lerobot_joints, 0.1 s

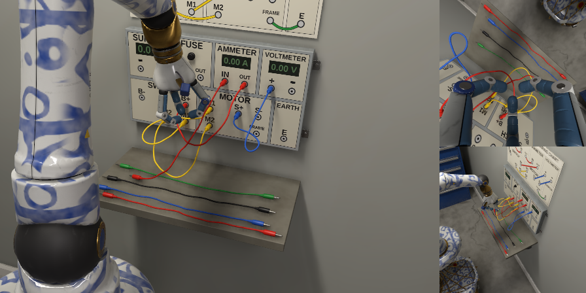R joints -20 10 -15 104 -9 56 -89, 515 9 1066, 21 -15 -97, -12 98 -18, 22, tips 0 -19 133, 16 10 132, -17 9 133. Torso joints 519. Base. Camera -290 -312 1456, 85 25 -47, 30 -95 5
{"j1.pos": -20.1, "j2.pos": 10.4, "j3.pos": -15.2, "j4.pos": 103.5, "j5.pos": -8.6, "j6.pos": 55.6, "j7.pos": -88.5, "grip.pos": 16, "thumb_x.pos": 0.0, "thumb_y.pos": -19.1, "thumb_z.pos": 132.8, "index_x.pos": 16.5, "index_y.pos": 9.8, "index_z.pos": 132.4, "middle_x.pos": -16.6, "middle_y.pos": 9.3, "middle_z.pos": 132.8, "t1.pos": 519.4, "forward.pos": 0.0, "left.pos": 0.0, "turn_left.pos": 0.0}

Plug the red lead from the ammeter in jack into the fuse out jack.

{"j1.pos": -21.4, "j2.pos": 13.6, "j3.pos": -13.7, "j4.pos": 103.6, "j5.pos": -7.0, "j6.pos": 60.2, "j7.pos": -86.3, "grip.pos": 16, "thumb_x.pos": 0.0, "thumb_y.pos": -18.9, "thumb_z.pos": 133.0, "index_x.pos": 16.8, "index_y.pos": 9.4, "index_z.pos": 132.2, "middle_x.pos": -16.8, "middle_y.pos": 9.4, "middle_z.pos": 132.9, "t1.pos": 519.4, "forward.pos": 0.1, "left.pos": 0.0, "turn_left.pos": 0.0}
